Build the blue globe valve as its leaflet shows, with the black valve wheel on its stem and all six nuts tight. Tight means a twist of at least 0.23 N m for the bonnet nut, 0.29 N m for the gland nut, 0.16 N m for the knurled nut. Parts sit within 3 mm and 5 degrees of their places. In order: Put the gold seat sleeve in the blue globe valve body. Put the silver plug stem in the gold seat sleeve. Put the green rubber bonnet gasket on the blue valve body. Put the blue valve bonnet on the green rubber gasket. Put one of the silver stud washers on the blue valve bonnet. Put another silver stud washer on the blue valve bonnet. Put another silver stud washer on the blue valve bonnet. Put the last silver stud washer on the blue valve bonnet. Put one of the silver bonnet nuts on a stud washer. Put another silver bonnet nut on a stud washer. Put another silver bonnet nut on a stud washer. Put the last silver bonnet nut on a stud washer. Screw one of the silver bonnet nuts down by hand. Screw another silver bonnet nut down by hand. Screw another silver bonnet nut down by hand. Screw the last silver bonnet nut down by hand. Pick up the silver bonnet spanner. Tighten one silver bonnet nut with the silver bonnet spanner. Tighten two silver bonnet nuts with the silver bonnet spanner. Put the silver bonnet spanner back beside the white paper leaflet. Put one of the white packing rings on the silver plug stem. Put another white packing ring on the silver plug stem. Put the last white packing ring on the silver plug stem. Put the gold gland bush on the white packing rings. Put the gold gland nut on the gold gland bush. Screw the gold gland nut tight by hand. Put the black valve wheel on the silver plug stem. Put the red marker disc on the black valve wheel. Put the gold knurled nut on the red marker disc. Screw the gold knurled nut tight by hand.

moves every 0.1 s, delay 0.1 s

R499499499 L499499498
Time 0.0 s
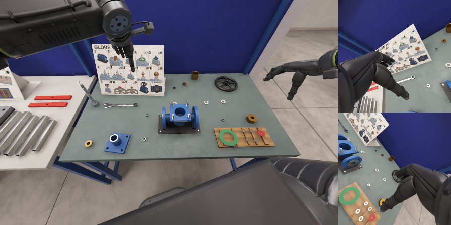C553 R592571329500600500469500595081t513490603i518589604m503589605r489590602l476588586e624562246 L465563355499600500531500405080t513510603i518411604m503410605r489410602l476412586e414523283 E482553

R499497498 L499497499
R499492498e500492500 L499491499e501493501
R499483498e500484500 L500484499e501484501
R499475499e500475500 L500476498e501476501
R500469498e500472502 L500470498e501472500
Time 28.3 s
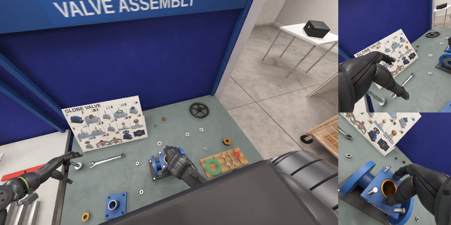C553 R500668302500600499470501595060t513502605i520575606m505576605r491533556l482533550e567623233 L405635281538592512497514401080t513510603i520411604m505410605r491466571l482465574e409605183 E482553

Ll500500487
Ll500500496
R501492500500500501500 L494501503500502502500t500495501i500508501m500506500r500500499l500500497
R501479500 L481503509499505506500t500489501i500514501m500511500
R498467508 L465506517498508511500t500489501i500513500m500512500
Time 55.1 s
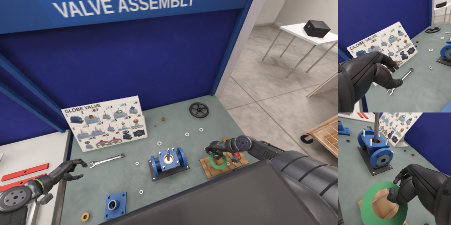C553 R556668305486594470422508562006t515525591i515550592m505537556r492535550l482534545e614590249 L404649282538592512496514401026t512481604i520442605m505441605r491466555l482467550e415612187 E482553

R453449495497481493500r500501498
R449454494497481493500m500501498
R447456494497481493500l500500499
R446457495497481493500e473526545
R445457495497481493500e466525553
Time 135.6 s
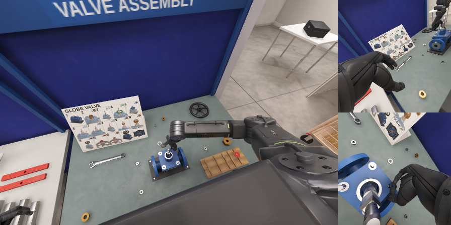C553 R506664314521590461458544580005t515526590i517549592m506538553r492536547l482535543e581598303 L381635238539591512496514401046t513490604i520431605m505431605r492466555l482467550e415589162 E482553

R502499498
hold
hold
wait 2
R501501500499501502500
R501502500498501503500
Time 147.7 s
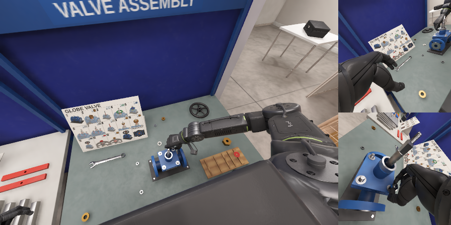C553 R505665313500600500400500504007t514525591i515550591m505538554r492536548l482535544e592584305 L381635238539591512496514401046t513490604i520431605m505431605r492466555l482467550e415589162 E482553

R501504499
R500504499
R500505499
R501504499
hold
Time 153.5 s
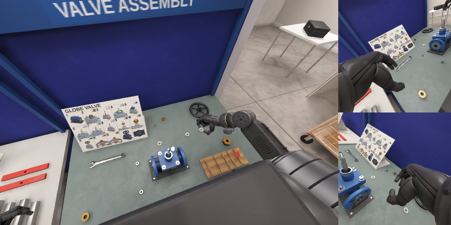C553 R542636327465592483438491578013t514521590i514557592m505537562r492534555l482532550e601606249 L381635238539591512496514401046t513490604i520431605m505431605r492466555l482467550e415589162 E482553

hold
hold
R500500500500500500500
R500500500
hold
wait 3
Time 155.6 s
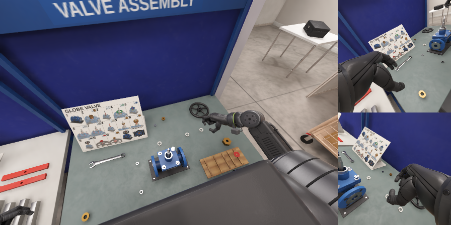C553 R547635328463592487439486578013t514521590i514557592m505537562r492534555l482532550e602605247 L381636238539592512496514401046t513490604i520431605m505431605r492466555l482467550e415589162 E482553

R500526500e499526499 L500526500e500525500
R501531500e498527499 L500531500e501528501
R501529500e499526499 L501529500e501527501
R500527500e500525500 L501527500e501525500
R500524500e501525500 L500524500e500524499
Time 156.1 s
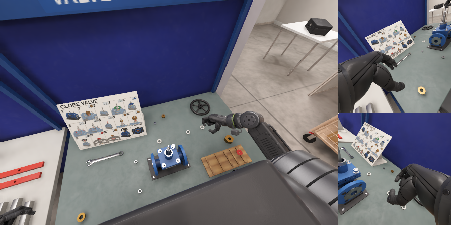C553 R547636328463592487439486578013t514521590i514557592m505537562r492534555l482532550e601605246 L381637238539591512496514401046t513490604i520431605m505431605r492466555l482467550e415588162 E482553

R500523500e501525500 L500522500e500524499
R500518500e502523501 L500517500e500522498
hold
hold
R501500500
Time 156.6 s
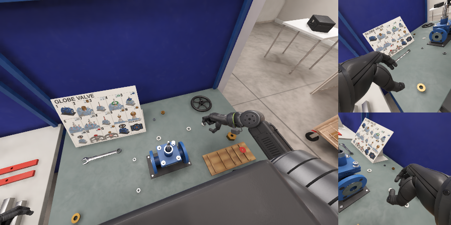C553 R547634328463592487439486578013t514521590i514557592m505537562r492534555l482532550e602605247 L381635238539592512496514401046t513490604i520431605m505431605r492466555l482467550e415588162 E482553

hold
hold
R500498500i500501500
R500485500500503499500
R499470500499506498500
R495454502499509496500
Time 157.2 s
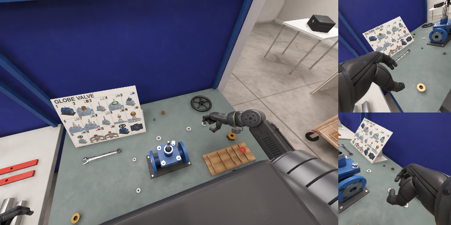C553 R547632328463592488441487580013t514521590i514558592m505537562r492534555l482532550e602605247 L381635238539592512496514401046t513490604i520431605m505431605r492466555l482467550e415588162 E482553

R488447507499510495500e516484525
R473457516499511495500e515482543
R459476524498512495500
R450499530498512495500
R447515532499512495500e476509557
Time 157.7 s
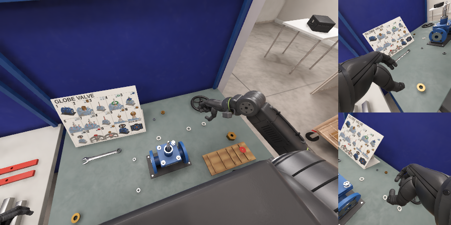C553 R537615334469595491454493588013t514521590i514558592m505537562r492534555l482532550e607599260 L381635238539592512496514401046t513490604i520431605m505431605r492466555l482467550e415588162 E482553

R446525532499512495500e467513553
R446528530500512496500e460516547
R446529530500513495500e454516544
R446529530500512495500e446519538
R446529530500512495500e438520531
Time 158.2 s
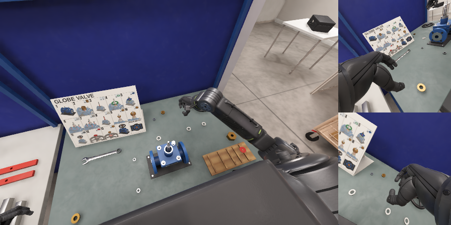C553 R514626348475597494471498596013t514521590i514558592m505537562r492534555l482532550e593604283 L381635238539592512496514401046t513490604i520431605m505431605r492466555l482467550e415588162 E482553

R446530530500510496500
R446530530500507497500
R447532529
R450536527
R455542524
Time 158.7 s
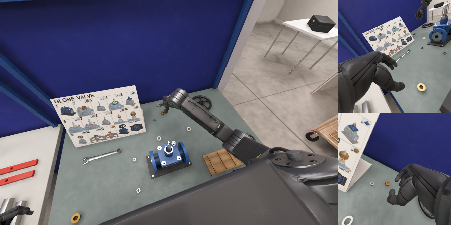C553 R491639362479598495482501598013t514521590i514558592m505537562r492534555l482532550e567611295 L382635238539592512496514401046t513490604i520431605m505431605r492466555l482467550e415588161 E482553

R463550519
R472557514
R482558508
R491556503
R497546500
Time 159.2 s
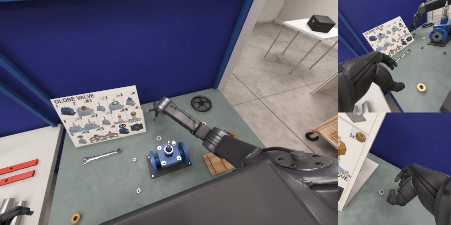C553 R478662370479598495482501598013t514521590i514558592m505537562r492534555l482532550e548612298 L382635238539592512496514401046t513490604i520431605m505431605r492466555l482467550e416588161 E482553

R499535498
R500522498
R500512498
R500505499
hold
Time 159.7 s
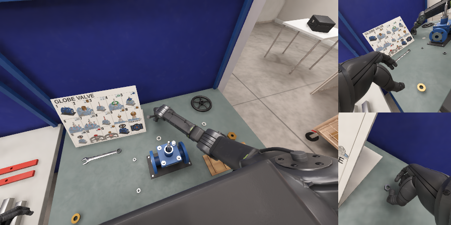C553 R477674370479598496482500598013t514521590i514558592m505537562r492534555l482532550e542612296 L382635238539591512496514401046t513490604i520431605m505431605r492466555l482467550e416588161 E482553

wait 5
R502499499
hold
hold
hold
R498507499500506500500
R495515499500511500500
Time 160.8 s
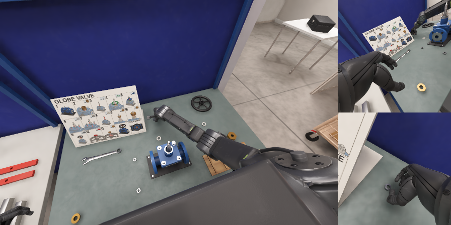C553 R477674370479598496482500598013t514521590i514558592m505537562r492534555l482532550e542612296 L382635238539591512496514401046t513490604i520431605m505431605r492466555l482467550e415588161 E482553

R495518499500510500500
R497516499
R500510499
hold
hold
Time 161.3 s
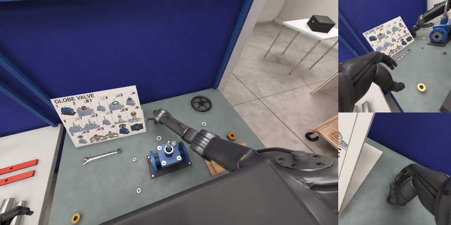C553 R476681370479598498492500600013t514522590i514558592m505537562r492534555l482532550e535612295 L382635238539591512496514401046t513490604i520431605m505431605r492466555l482467550e416588161 E482553

Rt500499500
Rt500502500i500497500
Rt500505500i500495500
hold
Ri500495500
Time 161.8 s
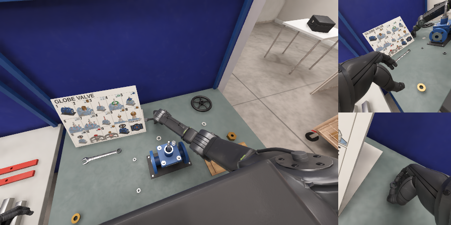C553 R476681370479598498492500600009t514524590i515554591m505537562r492534555l482532550e535612295 L382635238539591512496514401046t513490604i520431605m505431605r492466555l482467550e416588162 E482553

R501500499i500495500
Rt500498500i500499500
Rt501501499i501497498m500500498r500500498l501501498
Rm500500497
Rt501504499i501496499r500500497l501500498
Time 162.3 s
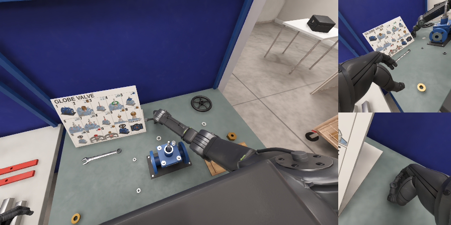C553 R476681370479598498492500600007t514525590i515552591m505537561r492534554l482533549e535612295 L382635238539591512496514401046t513490604i520431605m505431605r492466555l482467550e415588161 E482553

R501496499t500504499m500500497l500500498
R501491500r500500498l500500498
R501488500t500502499i500498499m500500497r500500498l500500498
R501487500l500501498
R501490499r500501499l500501499
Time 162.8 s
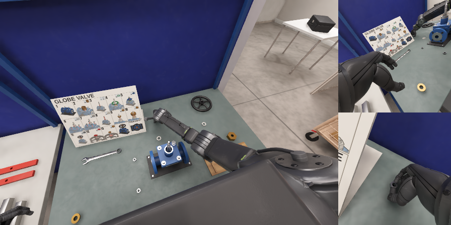C553 R475678370479598498492500600006t514526590i515551592m505537556r492534551l482533546e536612295 L382635238539591512496514401046t513490604i520431605m505431605r492466555l482467550e416588161 E482553

Rt500502500m500500501
hold
hold
Re501498503
R501495500e501494503 L501495499e500496500
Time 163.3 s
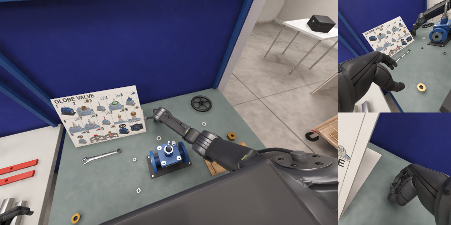C553 R476676370479598498492500600006t514525590i515552592m505537557r492535550l482534545e537613295 L382635238539591512496514401046t513490604i520431605m505431605r492466555l482467550e416588161 E482553

R501487500e501486502 L501487499e500488500
R501477500e500479501 L501478499e500480500
R501470499e501475500 L502470500e500474499
R501467499e502474500 L502467500e500472499
R501470499e501474500 L502470499e500473499
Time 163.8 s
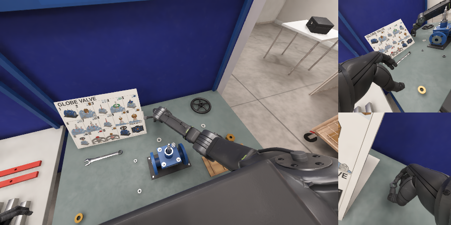C553 R475675370479598498492500600006t514525590i515552592m505537557r492535550l482534545e538613295 L382634238539592512496514401046t513490604i520431605m505431605r492466555l482467550e416589161 E482553

R501473500e500474500 L501473499e500474500
R501475500e499474500 L501475499e500475500
R501478499e498474500 L501478500e500476501
R501486499e497479500 L501486500e500482501
hold
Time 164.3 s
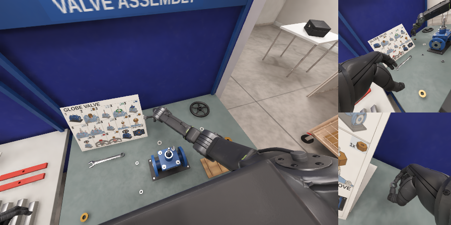C553 R475675370479598498492500600006t514525590i515552592m505537557r492535550l482534545e538613295 L382634238539591512496514401046t513490604i520431605m505431605r492466555l482467550e416589161 E482553

hold
hold
R502489498
R505478494500501500500
R513468485
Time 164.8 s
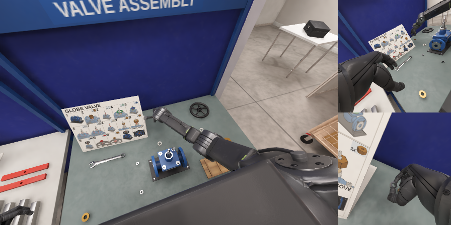C553 R476675370479598498492500600006t514525590i515552592m505537557r492535550l482534545e538612295 L382635238539591512496514401046t513490604i520431605m505431605r492466555l482467550e416588161 E482553

R522465473500502500500
R531470462500502500500
R537478454500502500500t501503499i500497499
R540486450500502500500t501504499i500496499m500500499e550511466
R540490448500502500500t501504498r500500499l500500499e550507465
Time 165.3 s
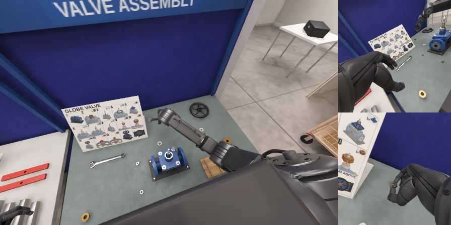C553 R486662356479598500496499600006t515525590i515552592m505537557r492535550l482534545e554618287 L382635238539591512496514401046t513490604i520431605m505431605r492466555l482467550e415588161 E482553

R540493447499502500500t501505498i501495498m500500498r500501498e549503464
R541494447499502500500e548500462
R541494447499502500500e547495461
R542493447499502500500e546491460
R540494446499502500500e544487459
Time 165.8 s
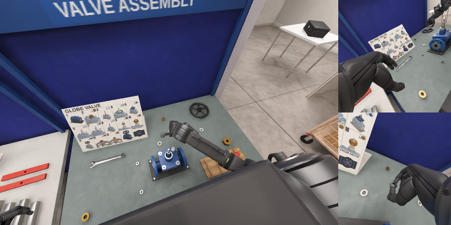C553 R504659333479598501499499600006t515526590i515551592m505537555r492536549l482534545e575620270 L381635238539591512496514401046t513490604i520431605m505431605r492466555l482467550e415589162 E482553

R536495444499503499500e541484458
R528497441e533484457
R518500440500502499500e524486457
R503505443500502500500e509494459
R491509451500502500500
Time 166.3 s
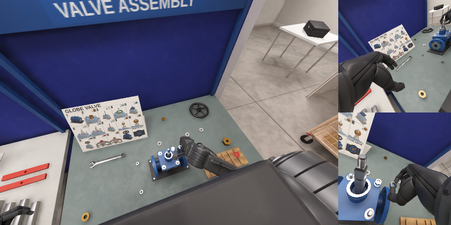C553 R516657309480598501502499600006t515526590i515551592m505537555r492536549l482534545e591614252 L381635238539591512496514401046t513490604i520431605m505431605r492466555l482467550e415589162 E482553

R487513464
R489515477t500503499i501496498
R494513487t500502499m500500501r500500501
R498509494499500500500i500497498r500499501l500500501
Ri500497499m500500502
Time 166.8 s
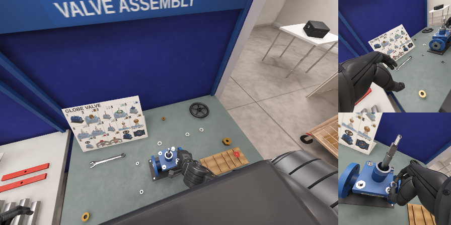C553 R512662296480598502504499600006t515525590i515551592m505537555r492535549l482534545e589615240 L381635238539591512496514401046t513490604i520431605m505431605r492466555l482467550e415589162 E482553

Rt500503499r500500501
L501499500
R501500500
hold
hold
hold
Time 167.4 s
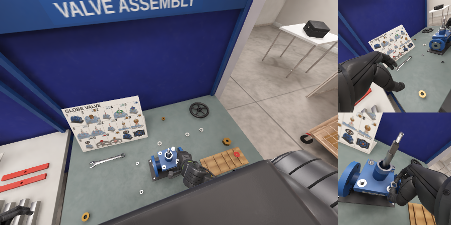C553 R511663296480598501504500600006t515525590i515551592m505537557r492535550l482534545e589615240 L381635238539591512496514401046t513490604i520431605m505431605r492466555l482467550e415588162 E482553

hold
R501500501
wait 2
R501501501
R501503501
R502504501
R502504501
R502504501
R501504501
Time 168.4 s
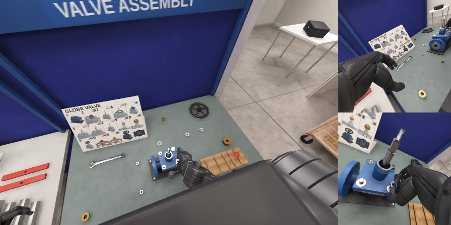C553 R512664296480598501504500600006t515525590i515551592m505537557r492535550l482534545e589615240 L381635238539591512496514401046t513490604i520431605m505431605r492466555l482467550e415588162 E482553

R501504501
R501505501
R501505500
R501505500
R501504500
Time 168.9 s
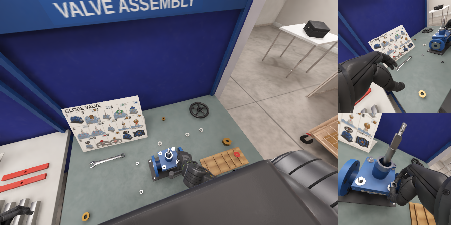C553 R512666296480598501504500600006t515525590i515551592m505537557r492535550l482534545e589615240 L381635238539591512496514401046t513490604i520431605m505431605r492466555l482467550e415588162 E482553

hold
hold
hold
R501501500500512500500
R500500500500524500500i501496498e467510469
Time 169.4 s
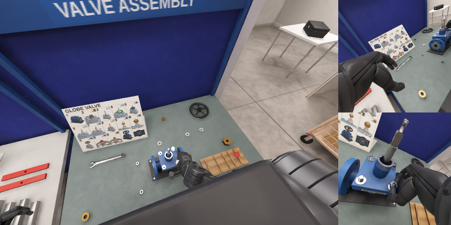C553 R512667296480598501505500600006t515525590i515551592m505537557r492535550l482534545e589615240 L381635238539591512496514401046t513490604i520431605m505431605r492466555l482467550e415588162 E482553

R499500500500538500500t500504499m500500499e438512445
R500501499500545500500i501496498r499500499e422510442
R500501499500550500500m500500498l501500499e413505449
R500501499500549499500t501503499m500500499r500500499l500500499
R499500500500535499500t500501500i500499500m500500501r501500500
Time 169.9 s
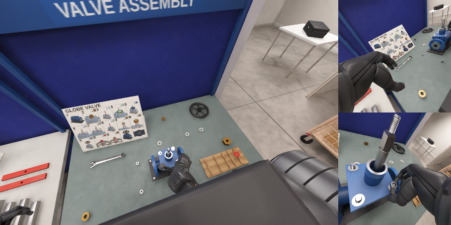C552 R512667296483598512560500580006t514525590i516551591m505537555r491535550l482534545e565619221 L381635238539591512496514401046t513490604i520431605m505431605r492466555l482467550e415588163 E482553

R500500500t500499500i500501500m500500501r501500501l500500501
Rt500498500i500501500r500500501l500500501
R501500501500502500500t500497500i500501500
R501500501t500497500i500502500
Rt500497500i500503500
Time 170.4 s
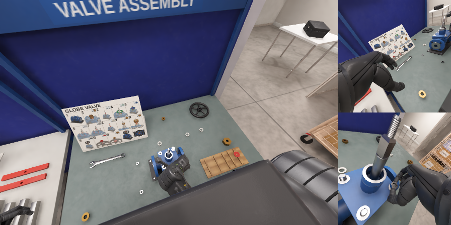C553 R512667296487598516577500564009t513523590i515552592m505537556r492535550l481534546e550618217 L382635238539592512496514401046t513490604i520431605m505431605r492466555l482467550e415588162 E482553

Rt500499500i499504500m500500502r500500502l500500501
Rt501501500m500500504l501499502
Rm500500505l501499502
Rr500500502l501499502
R501500500m500500502l500499502
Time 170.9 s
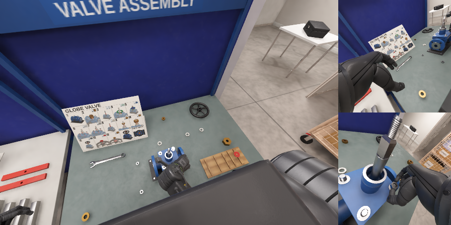C553 R512667296487598516577500564012t514522590i514557592m505537561r492535552l482533548e550618217 L382635238539591512496514401046t513490604i520431605m505431605r492466555l482467550e415588162 E482553

Rm500500501
Rm500500501r500500501l500500501
hold
Rr500499501 Lt500502501i500497501m500504498
Lt500508501i498490501m499518490
Lt500515500i495484499m499528475
Rr500500501 Lt500516498i494485497m500523467
Lt500512498m501513470
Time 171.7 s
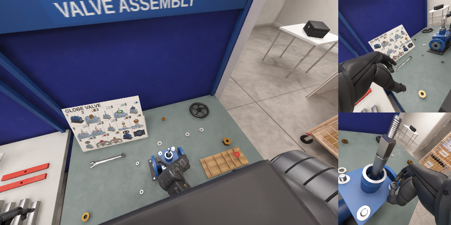C553 R512667296487598516577500564012t514522590i514557592m505537562r492534555l482533550e550618217 L382635238539591512496514401050t512499605i517421606m504451593r492466555l482467550e415588162 E482553

Lm501504483
hold
Lm500500497
Lm500500499
hold
Lt500495501i499502501
R503492504500498500500e498499498 L508504507500501502500t500491500i499511498
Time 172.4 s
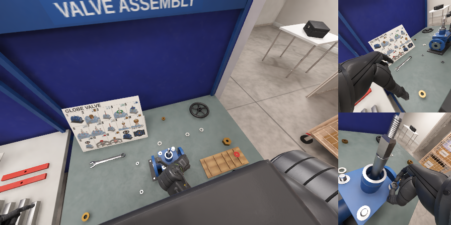C553 R512667296487598516577500564012t514522590i514557592m505537562r492534556l482533550e550618217 L382635238539591512496514401061t512511603i513412603m505463563r492466555l482467550e415588162 E482553

R506481509500495500500e499498497 L517509516500502503500t500488496i499518489
R513474521501487501500 L529516527499503505500t500487489i500515487
R521473534503477503500 L537521534499504506500t500489488i501510491
R531476540504470504500 L543523539499505507500t501489491i502510497
R538477540504466504500 L545524542499506507500t501489496i501510500
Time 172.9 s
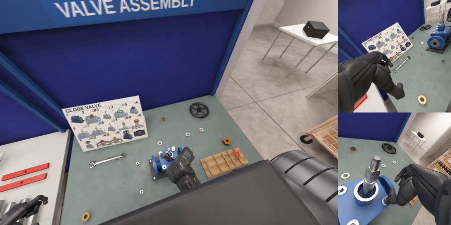C553 R517659304482597515564500577012t514522590i514557592m505537562r492534556l482533550e555619218 L392642248534594509491513401031t513491593i513433592m505463563r492466555l482467550e417591163 E482553

R545478535504465504500 L545525542500506507500t501490498i501505499
R549479529504464504500 L545525541500506507500t500496499i500503499
R552479524504464504500e604447539 L545525541500506507500i500502500
R554480521504464505500e603426542 L545525541500506508500t500501500
R555480519504465505500e593406548 L545525541500506508500t501498500
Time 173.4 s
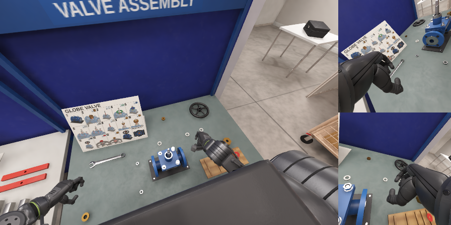C553 R536650317471595507515497599012t514522590i514557592m505537562r492534556l482533550e592610232 L410653265524597505481510402017t514482590i514442592m505463563r492466555l482467550e414599170 E482553

R556480519504466505500e577390555 L544525541499506507500t500498500i500503499
R546483517503470504500e552399554 L538522536499505506500t500500501i500500499
R532488513502477504500e526429543 L528517527500504505500t500499500i500499500
R523493510501483503500e510462523 L520512520500503504500
R521495508502487502500e503485506 L517510516500502503500
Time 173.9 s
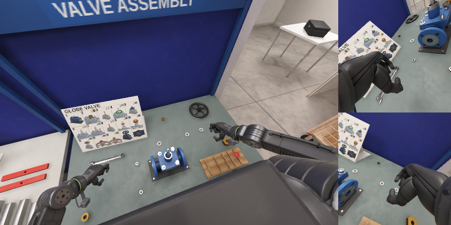C553 R556643322464593496470492595012t514522590i514557592m505537562r492534556l482533550e622570253 L426663280515599502472507404015t514480591i514442591m505463563r492466555l482467550e417611183 E482553

R522495507502487501500e500498498 L517510515500502502500t500499500
R527500508502484501500e497515490 L523514520500503503500
R531508510502479502500e490538486 L531520528500504505500
R526515510503479504500e486546490 L538526535499505507500
R515520506503484504500 L540531537499506507500
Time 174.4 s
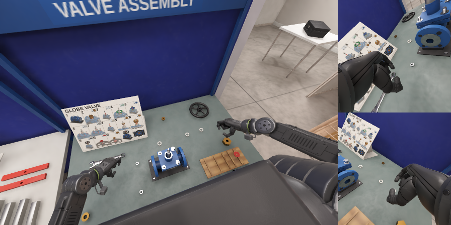C553 R568644327464593489448490585012t514522590i514557592m505537562r492534556l482533550e622571252 L437670290509600501468504406014t514479591i514442592m505463563r492466555l482467550e424618193 E482553

R506518503502491503500 L535535533499506507500
R501511500 L528538525500505506500
L518536516500503505500
L510531508
L504522503501501501500
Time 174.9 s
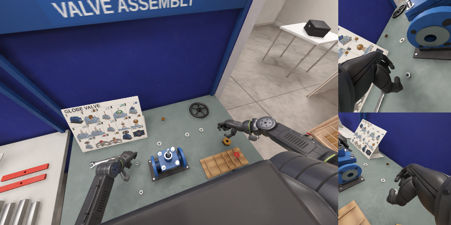C553 R571650328462592487439486578012t514522590i514557592m505537562r492534556l482533550e618582251 L449686302500600499461499408014t514479591i514442592m505463563r492466555l482467550e434625208 E482553

L502513500
L500506499
hold
hold
hold
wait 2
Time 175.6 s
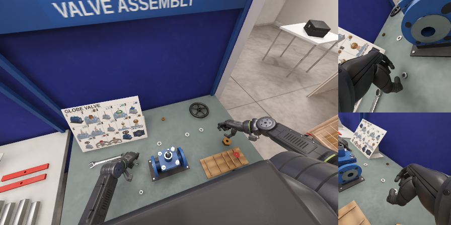C553 R571650328462592487440486578012t514522590i514557592m505537562r492534556l482533550e618582252 L450690302500600500460500408014t514479591i514442592m505463563r492466555l482467550e435625211 E482553

hold
R499499498
L498499498
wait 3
R499499499 L500501499500499500500
L502507500500493500500
L504515499500488500500e514502500
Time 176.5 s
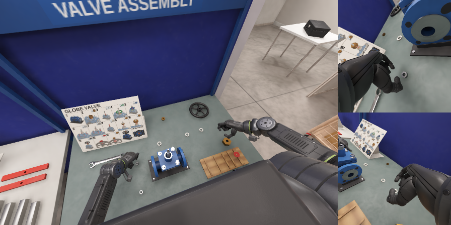C553 R571650328462592487440486578012t514522590i514557592m505537562r492534556l482533550e618582251 L450690302500600500460500408014t514479591i514442592m505463563r492466555l482467550e435625211 E482553

L505520499500486500500e513502502
L503522499500487500500e508501503
L501519499500491499500e503501505
L500516499e498500505
Le497500504
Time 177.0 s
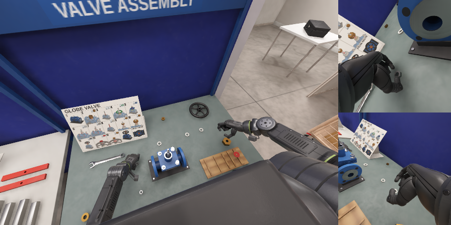C553 R571650328462592487440486578012t514522590i514557592m505537562r492534556l482533550e618582252 L451698302500600500477500403014t514479591i514442592m505463563r492466555l482467550e439626212 E482553

L499504499
hold
hold
Lt500498500i500502501
Lt500495500i500505501
hold
